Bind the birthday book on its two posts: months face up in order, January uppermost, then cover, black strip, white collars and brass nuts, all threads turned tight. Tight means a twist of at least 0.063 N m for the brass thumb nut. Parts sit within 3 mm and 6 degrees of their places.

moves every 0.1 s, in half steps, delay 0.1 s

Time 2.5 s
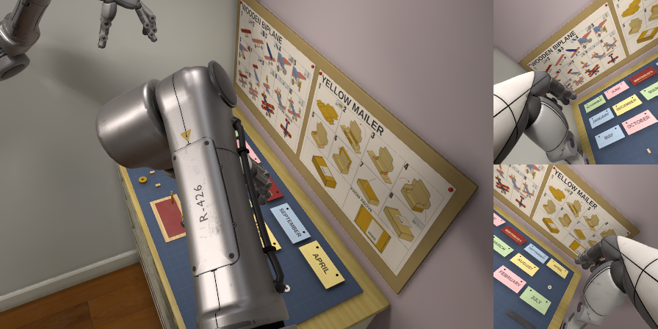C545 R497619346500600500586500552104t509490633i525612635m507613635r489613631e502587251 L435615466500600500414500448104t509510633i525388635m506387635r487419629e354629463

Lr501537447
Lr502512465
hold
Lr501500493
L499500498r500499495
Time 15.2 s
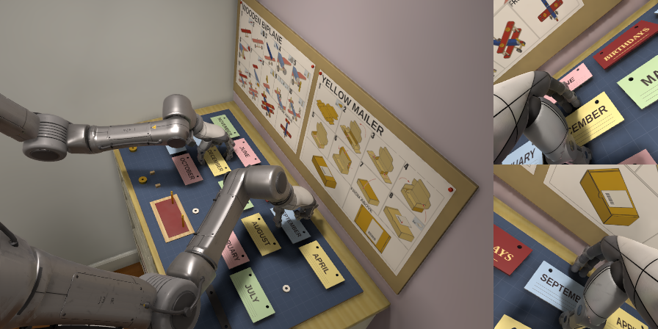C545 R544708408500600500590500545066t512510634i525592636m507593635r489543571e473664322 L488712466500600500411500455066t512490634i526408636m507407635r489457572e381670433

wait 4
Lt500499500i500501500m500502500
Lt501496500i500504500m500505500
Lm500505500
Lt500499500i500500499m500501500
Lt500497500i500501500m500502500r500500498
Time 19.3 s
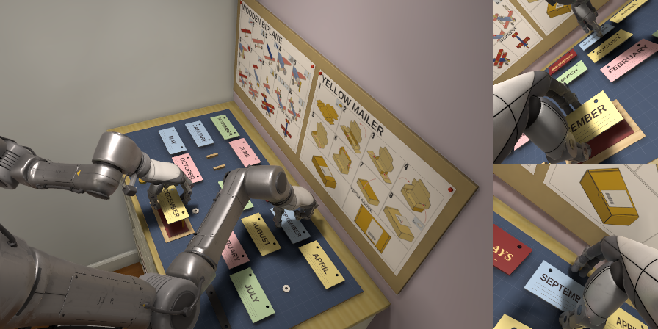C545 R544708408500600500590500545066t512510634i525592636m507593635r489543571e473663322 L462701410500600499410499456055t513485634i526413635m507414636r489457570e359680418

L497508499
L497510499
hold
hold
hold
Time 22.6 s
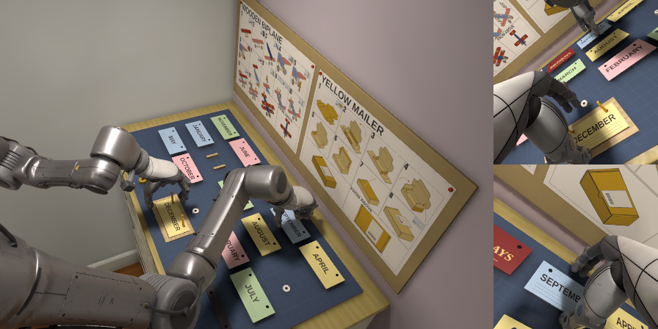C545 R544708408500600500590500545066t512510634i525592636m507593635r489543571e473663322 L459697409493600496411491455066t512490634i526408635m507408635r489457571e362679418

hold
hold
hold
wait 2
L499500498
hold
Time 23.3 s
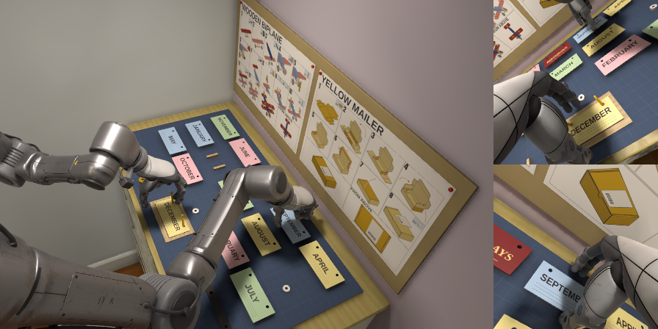C545 R544708408500600500590500545066t512510634i525592636m507593635r489543571e473663322 L457696408489599494411487456066t512490634i526408635m507408635r489457571e362679419

L499500498
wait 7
L499498503
L504498512
L509500527
L517502552501500497500
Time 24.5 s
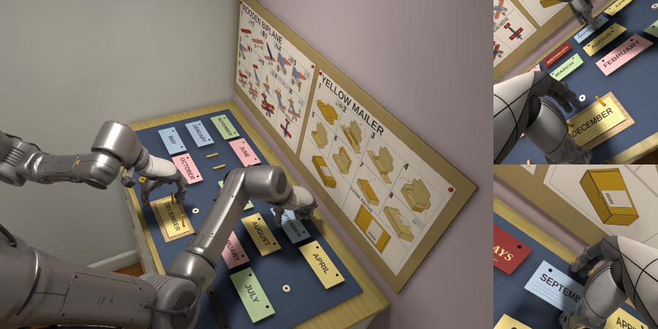C545 R544708408500600500590500545066t512510634i525592636m507593635r489543571e473663322 L458696410489599494411487456066t512490634i526408635m507408635r489457571e363678421

L525504572
L530506590503498496500
L534504599
L537504605503500496500
L538504602502500495500e515472557
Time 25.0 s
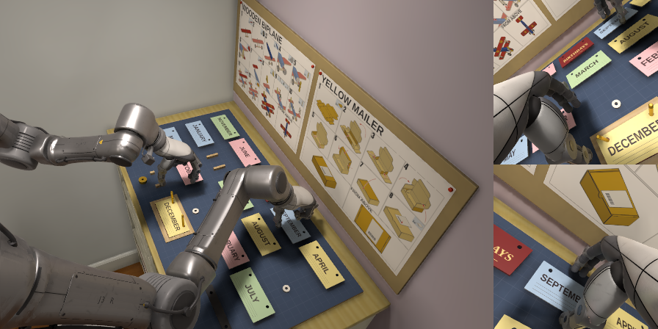C545 R544708408500600500590500545066t512510634i525592636m507593635r489543571e473663322 L468699437491599495411490456066t512490634i526408635m507408635r489457571e366674432

L536506603504500494500
L535506605
L537506605502500495500
L538506602504500494500
L536508603
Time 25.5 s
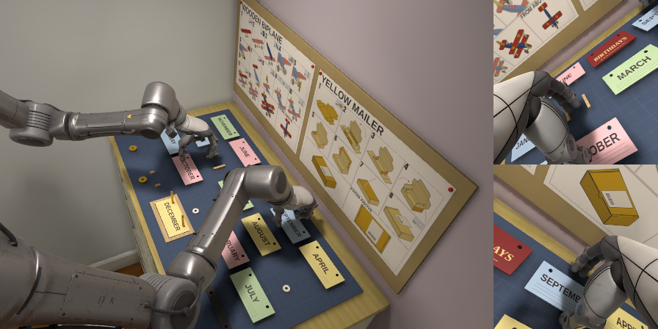C545 R544708409500600500590500545066t512510634i525592636m507593635r489543571e473663322 L477701462494600496411493456066t512490634i526408635m507408635r489457571e371666445

L536508603504498496500
L538508602504500494500
L536508603
L536508603503500496500
L536510598504498496500
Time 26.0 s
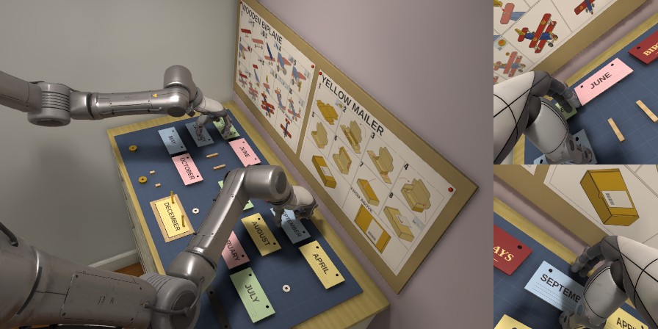C545 R544708409500600500590500545066t512510634i525592636m507593635r489543571e473664322 L487703490497600498410496456066t512490634i526408635m507408635r489457571e382656454

L532512591504498494500
L529514580504500496500
L520512557
L512510532
L505506513
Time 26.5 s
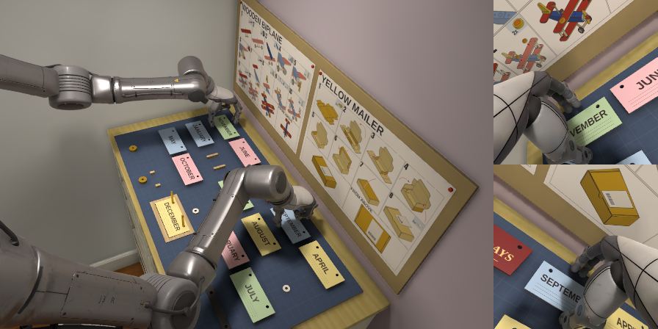C545 R544708409500600500590500545066t512510634i525592636m507593635r489543571e473664322 L494707509499600499411499455066t512490634i526408635m507408635r489457571e394646457

hold
hold
hold
hold
hold
L497496495
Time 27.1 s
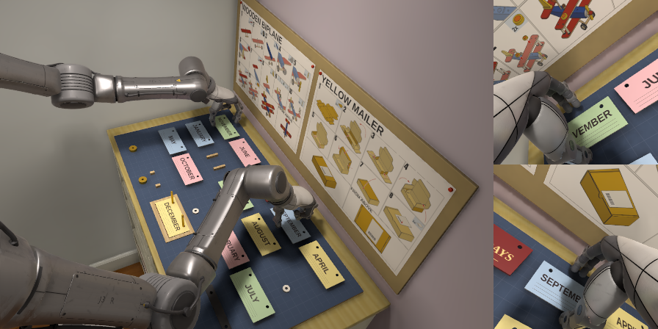C545 R544708409500600500590500545066t512510634i525592636m507593635r489543571e473664322 L494708510499600500411499455066t512490634i526408635m507408635r489457571e395646457

hold
hold
hold
L498506496499500498500
L500514496
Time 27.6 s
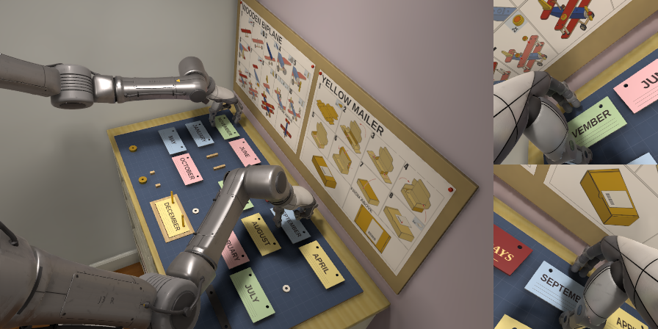C545 R544708409500600500590500545066t512510634i525592636m507593635r489543571e473664322 L494708509500600500411500455066t512490634i526408635m507408635r489457571e395646457

L498518496
L498514496
L498510496
L500506496
hold
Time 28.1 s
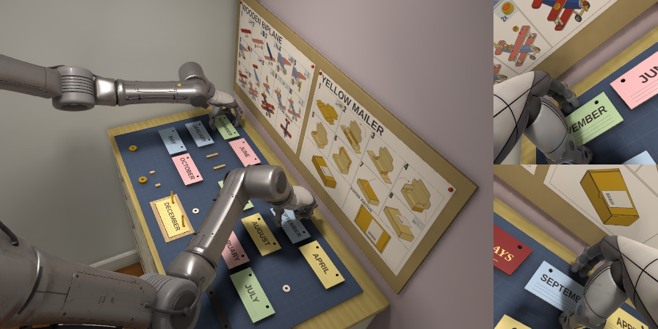C545 R544708409500600500590500545066t512510634i525592636m507593635r489543571e473664322 L495712509500600499411500455066t512490634i526408635m507408635r489457571e396646456

hold
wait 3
L495496498
hold
hold
hold
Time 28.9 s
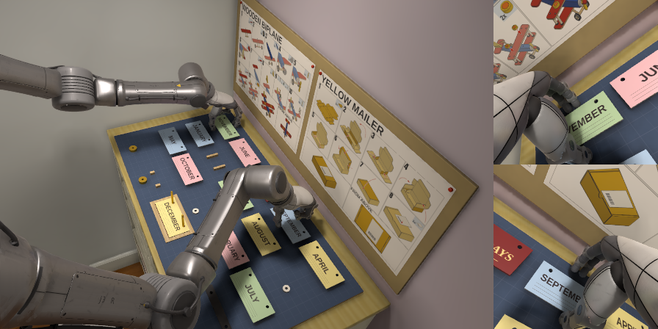C545 R544708409500600500590500545066t512510634i525592636m507593635r489543571e473664322 L494712509500600500411500455066t512490634i526408635m507408635r489457571e396647456

Lt501497500i500504500m500504500
Lt501495500i500505500m500505500
Lm500505500
Lt500496500m500502500r500500499
Lt500500499m500501500r500500501
Lt500499500r500500501
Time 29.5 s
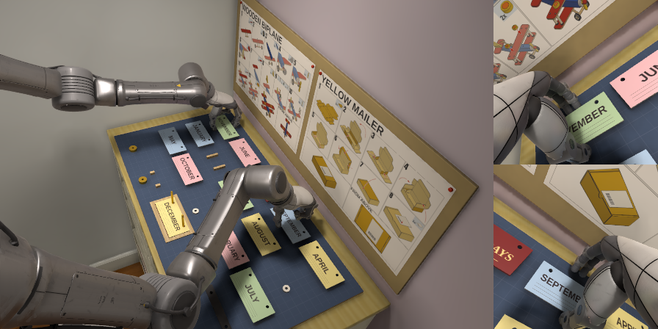C545 R544708409500600500590500545066t512510634i525592636m507593635r489543571e473664322 L494712509500600500411500455056t513485634i526413635m507413635r489457571e396647456

L498490496
L496480493
L491468482
L484458463
L476454443
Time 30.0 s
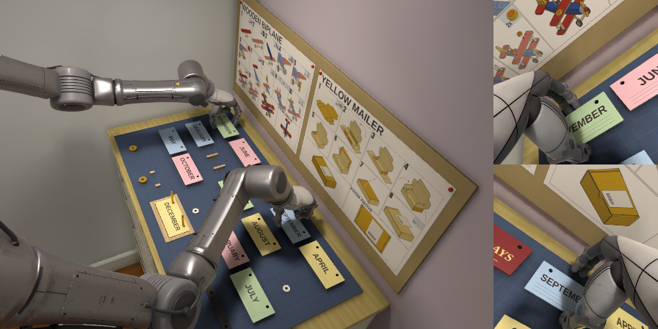C545 R544708409500600500590500545066t512510634i525592636m507593635r489543571e473664322 L493708507500600500411500455056t513485634i526413635m507413635r489457572e390649457

L468456424e447532497
L464464411e448534490
L461474405e453534481
L461480405t500500499e459534476
L460484404e464534473
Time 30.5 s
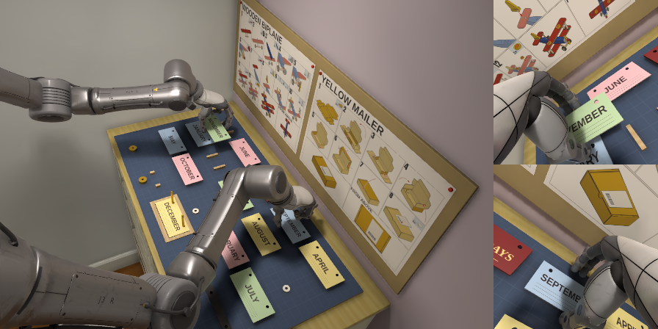C545 R544708408500600500590500545066t512510634i525592636m507593635r489543571e473663322 L485698486501600500411501455056t513485634i526413635m507413635r489457572e375659453

L459488402
L461492401
L461494401t500500501
L462496403
L462500403
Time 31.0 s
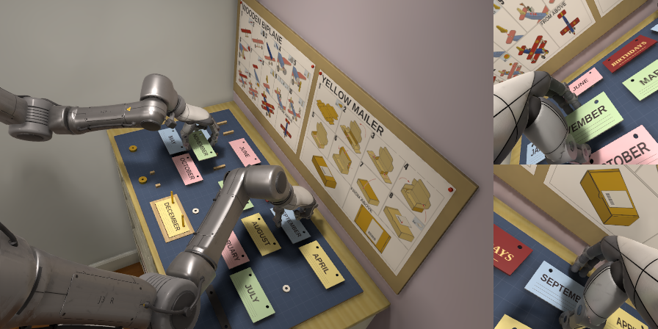C545 R544708408500600500590500545066t512510634i525592636m507593635r489543571e473664322 L474696458501600500411501455056t513486634i526413635m507413635r489457572e366668443

L461502401
L462506407
L468508418496500502500e482520464
L475510437
L484512459
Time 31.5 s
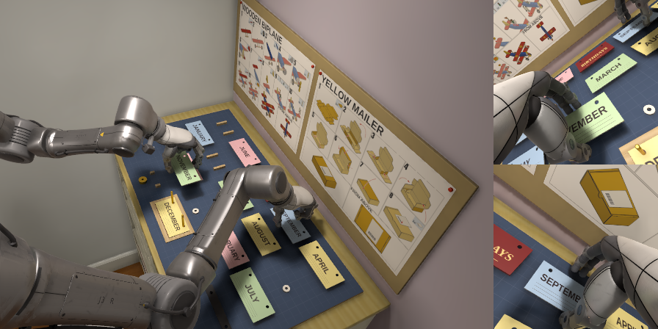C545 R544708408500600500590500545066t512510634i525592636m507593635r489543571e473664322 L465697436500600499411500455056t513486634i526413635m507413635r489457572e359675432

L491510478
L496504491
hold
hold
hold
hold
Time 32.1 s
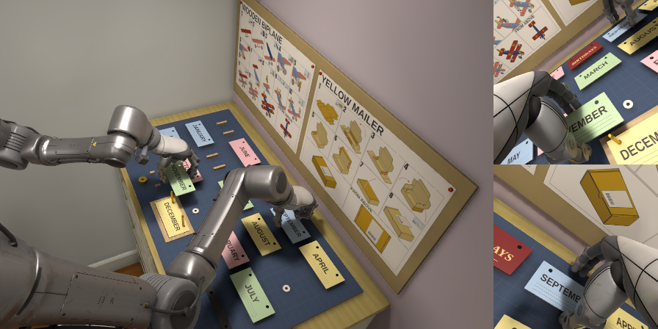C545 R544708408500600500590500545066t512510634i525592636m507593635r489543571e473664322 L464699434500600498411499455056t513486634i526413635m507413635r489457572e358676430

L500500500
hold
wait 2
L497498486
L495498471
L491496446
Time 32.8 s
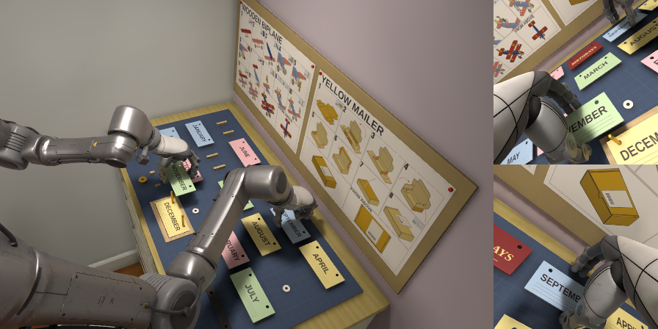C545 R544708409500600500590500545066t512510634i525592636m507593635r489543571e473664322 L464699432500600498411499455056t513486634i526413635m507413635r489457572e358676429

L490496427
L490498418
L491502420
L492504439
L495506462
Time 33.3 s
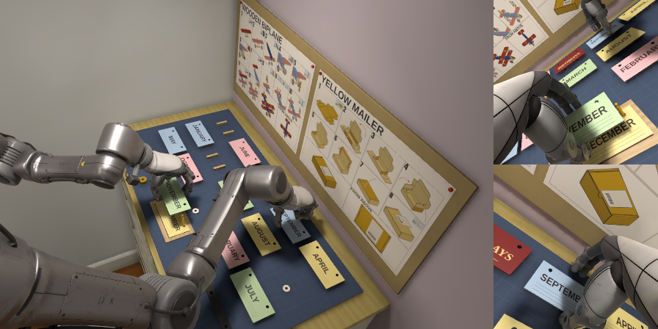C545 R544708408500600500590500545066t512510634i525592636m507593635r489543571e473664322 L462699412500600499411500455056t513486634i526413635m507413635r489457572e359680417

L497508481
L499508494
L497508499
L497508499
L497506499
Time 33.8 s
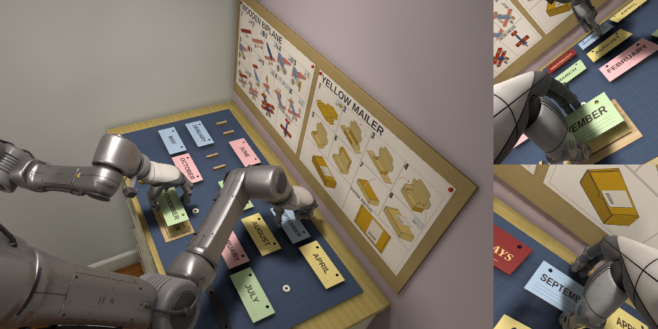C545 R544708408500600500590500545066t512510634i525592636m507593635r489543571e473663322 L462702410500600498411499455056t513486634i526413635m507413635r489457572e358680416

Le502498508
hold
hold
L498502501496498497500
L498508501494498496500
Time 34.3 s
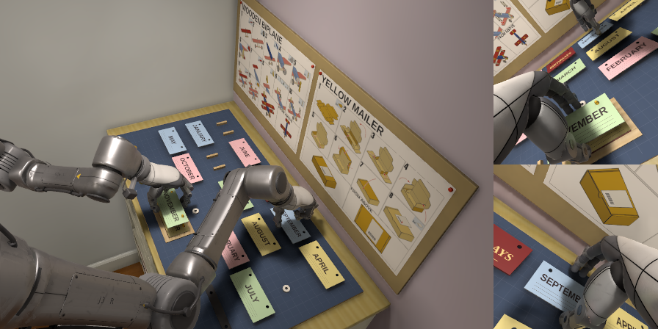C545 R544708408500600500590500545066t512510634i525592636m507593635r489543571e473663322 L462702410500600498411499455056t513486634i526413635m507413635r489457572e357680416

L497520499
L497530499499500498500
L497534499
L497532499
L497522499
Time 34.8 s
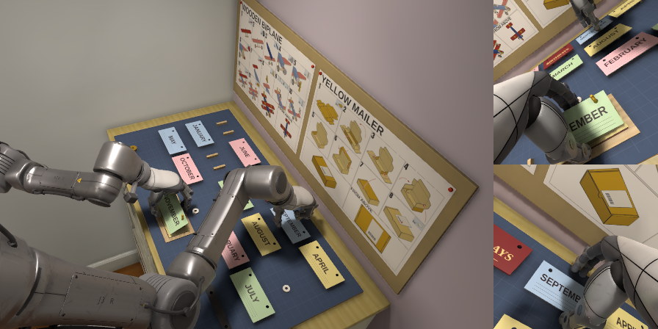C545 R544708408500600500590500545066t512510634i525592636m507593635r489543571e473663322 L462709410502600496411500454056t513486634i526413635m507413635r489457572e354681415

L497510499
L497502499
hold
hold
Lt500503500i500496500m500496500
Lt499505500i500495500m500493500
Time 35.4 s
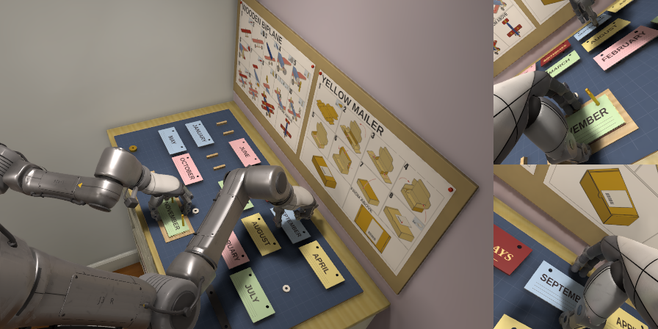C545 R544708408500600500590500545066t512510634i525592636m507593635r489543571e473663322 L462712410502600496411500454057t513486634i526412635m507413635r489457572e353681415

Lm500493500
Lm500495500
Lm500498500
L500496500m500501500
L500486504m500502500
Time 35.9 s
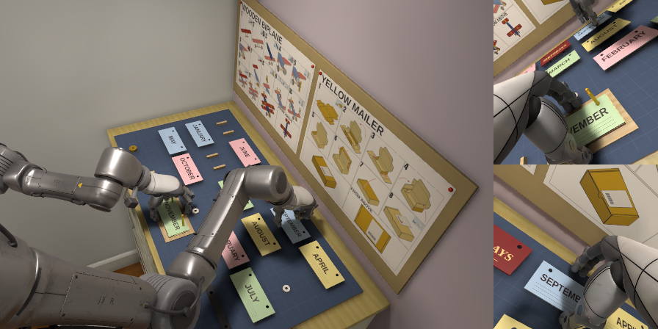C545 R544708408500600500590500545066t512510634i525592636m507593635r489543571e473663322 L462712410502600496411500454067t512491634i526408635m507406635r489457572e354681415

L500476513
L504468538
L507466568503500501500e517484552
L510472591e515478566
L512482604503500501500
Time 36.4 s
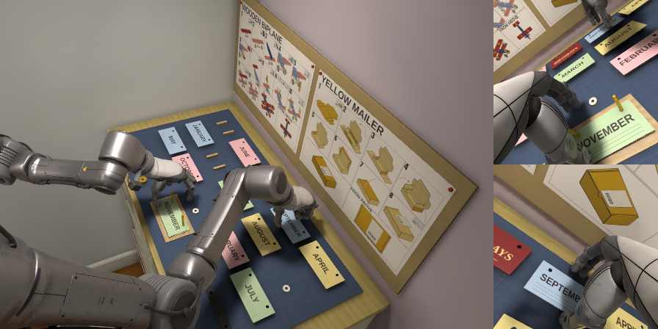C545 R544708408500600500590500545066t512510634i525592636m507593635r489543571e473663322 L464705423501600497411500454066t512491634i526408635m507407635r489457572e356678424

L512490608503500501500
L512496608504500500500
L512504599504500500500
L509510585503500501500
L506514560503500501500
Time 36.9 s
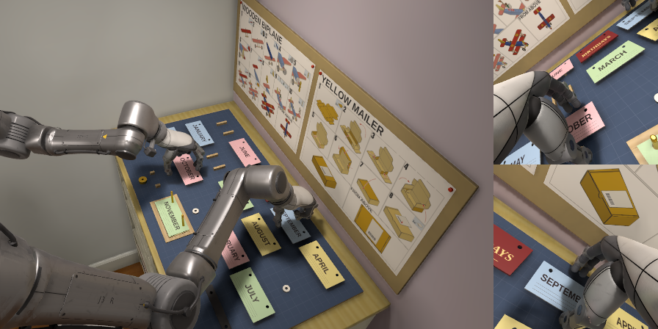C545 R544708409500600500590500545066t512510634i525592636m507593635r489543571e473664322 L467705451500600499411500455066t512491634i526408635m507407635r489457572e357672439

L504514534
L500508513
hold
hold
hold
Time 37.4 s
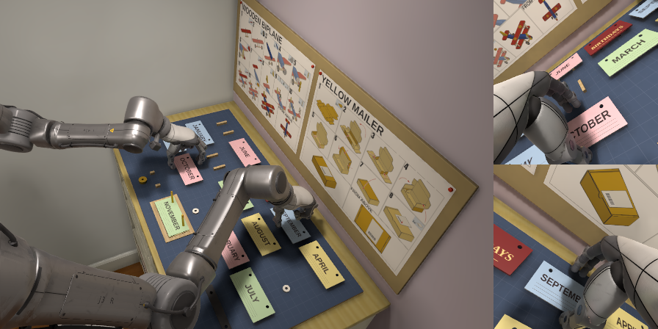C545 R544708408500600500590500545066t512510634i525592636m507593635r489543571e473664322 L467707456500600500411500455066t512491634i526408635m507407635r489457572e357671440

hold
hold
hold
L500498496
hold
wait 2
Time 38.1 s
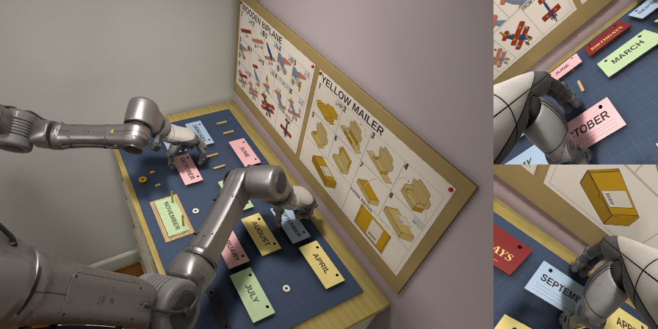C545 R544708408500600500590500545066t512510634i525592636m507593635r489543571e473663322 L467707455500600500411500455066t512491634i526408635m507407635r489457572e358671440

L499506498
L499514498
L499518498
L499518498
L497514499
L497508499
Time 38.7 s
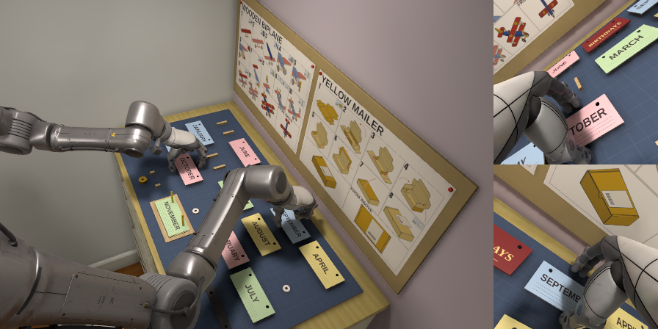C545 R544708408500600500590500545066t512510634i525592636m507593635r489543571e473664322 L468712455500600500411500455066t512491634i526408635m507407635r489457572e357672439

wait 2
L499498498
hold
Li500502500m500502500
Lt501497500i500505500m500505500
Lm500505500
hold
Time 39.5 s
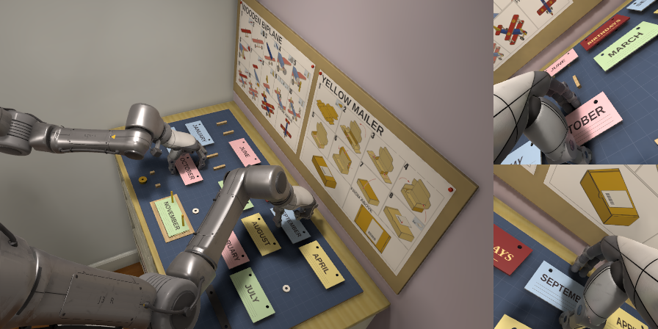C545 R544708408500600500590500545066t512510634i525592636m507593635r489543571e473663322 L467712455500600500411500455062t512489634i526412635m507411635r489457572e357672439

Lt501497500
Li500502500m500502500r500500498
Lt500501500i500501500m500501500r500500499
Lt500501500
L499496498t500499500i500499500r500500501
L498490496
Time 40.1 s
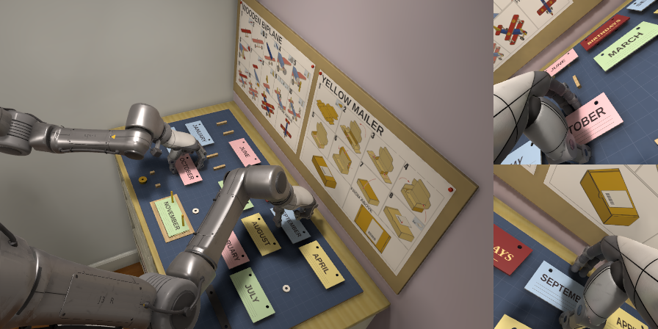C545 R544708408500600500590500545066t512510634i525592636m507593635r489543571e473664322 L467712455500600500411500455057t512487634i526414635m507414635r489457571e357672439

L498480492
L496466479
L495456462
L492452444e508502494
L490454431
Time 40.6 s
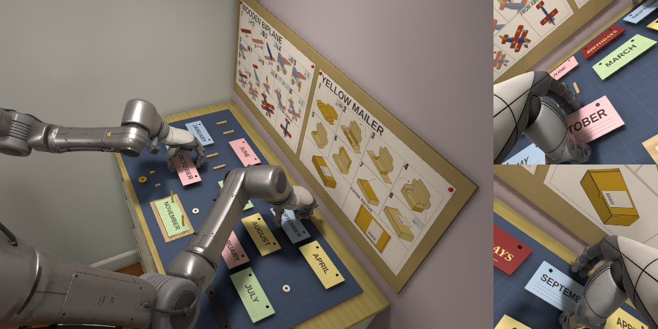C545 R544708409500600500590500545066t512510634i525592636m507593635r489543571e473663322 L467704448500600500411500455056t513486634i526413635m507413635r489457572e357672438

L490464431
L491478437
L494492456
L496500475
L496504488
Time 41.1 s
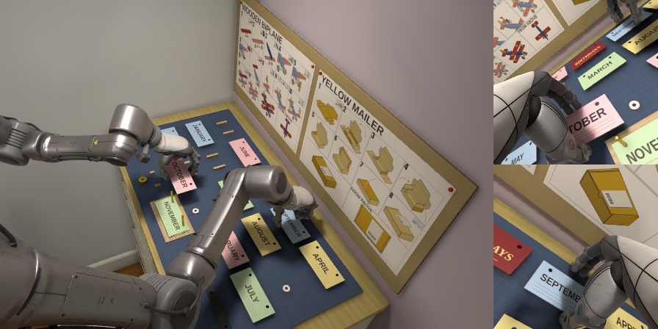C545 R544708408500600500590500545066t512510634i525592636m507593635r489543571e473663322 L465699435500600500411500454056t513486634i526413635m507413635r489457572e358675432

hold
hold
hold
hold
L498498496
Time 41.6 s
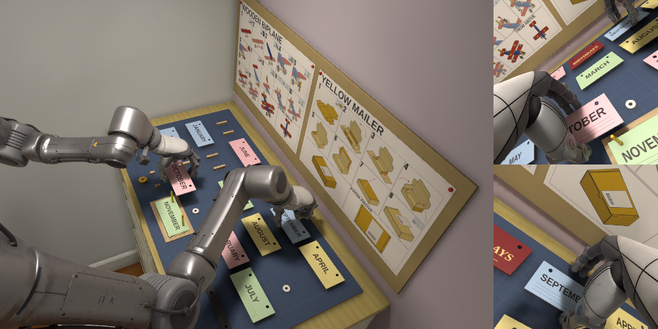C545 R544708408500600500590500545066t512510634i525592636m507593635r489543571e473663322 L465699434500600500411500455056t513486634i526413635m507413635r489457572e358675432

R497506499500498500500e509494500 L497496486
R498512501e513492498 L496496470498500501500
R500516500501500502500e513492498 L493496445497500499500
R499516498e511494499 L489496425
R496512497500500500500e507496501 L488498414497500499500
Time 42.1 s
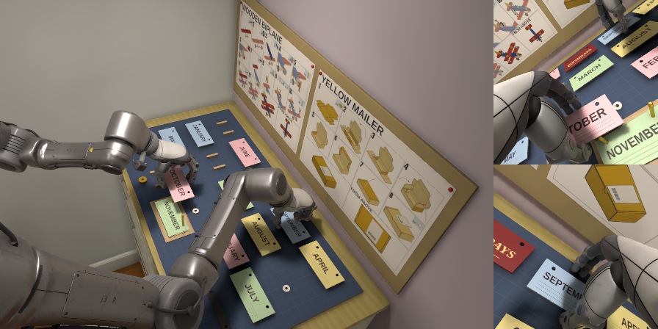C545 R544712409499600500589501545066t512510634i525592636m507593635r489543571e475662321 L464699424500600499411500455056t513486634i526413635m507413635r489457572e358677426

R497506499 L489498416497500499500
L490502436497500499500
L494506461
L497508481
L497508495
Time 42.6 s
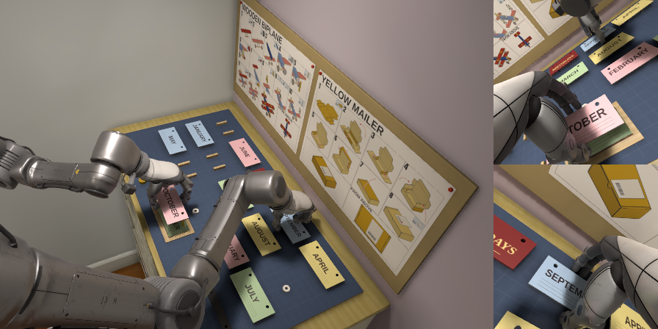C545 R544713409500600500589500545066t512510634i525592636m507593635r489543571e476662321 L462700410501600497411500454056t513486634i526413635m507413635r489457572e358680417

L497508499
L497508499
L497506499
hold
hold
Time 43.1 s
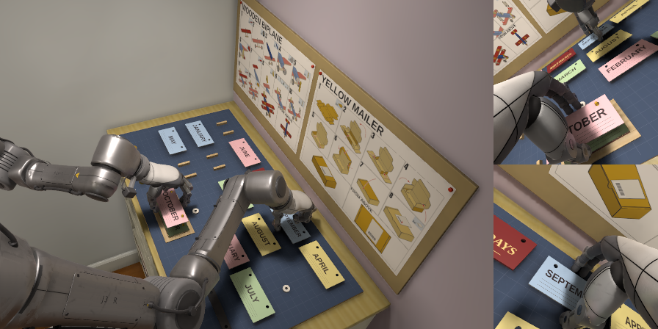C545 R544713409500600500589500545066t512510634i525592636m507593635r489543571e476662321 L462702410501600497411499455056t513486634i526413635m507413635r489457572e357680417

hold
hold
hold
hold
L500504500496500497500
